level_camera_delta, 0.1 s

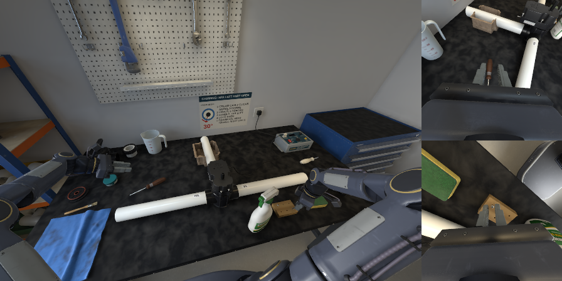R 420 679 372, -6 100 4, -61 -1 -80, 14. L -403 535 488, 69 58 44, 54 0 -84, 26. Base. Camera 742, 0 61 80, 100 0 0

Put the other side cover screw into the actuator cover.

R499508500500500500500 L500500500500500500500 B500500500
